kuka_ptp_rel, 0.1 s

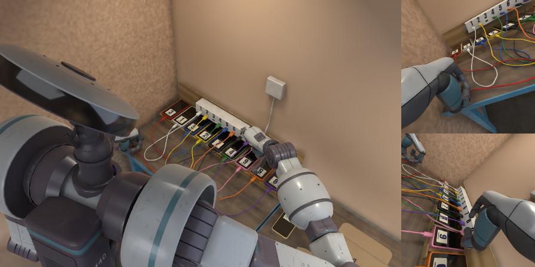R joints 31 53 -36 114 55 -33 -17, 651 -185 153, 44 15 -89, 53 75 39, 17, tips 24 31 134, 25 85 135, 9 54 93. L joints 0 18 11 116 37 -66 -12, 531 318 16, 9 -14 -99, -97 19 -12, 0, tips 22 -49 134, 28 -64 136, 9 -55 79. Torso joints 553. Base. Camera -256 -379 1177, 62 29 -72, 41 -91 -1

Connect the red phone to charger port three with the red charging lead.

R: GRIP(17.3)
L: PTP_REL {A1 -0.14, A2 -0.07, A3 -0.07, A4 -0.34, A5 0.00, A6 0.43, A7 -0.24}
L: SET_thumb({thumb_x 0.0, thumb_y 1.0, thumb_z 0.5})
L: SET_index({index_x 0.0, index_y -1.0, index_z 0.5})
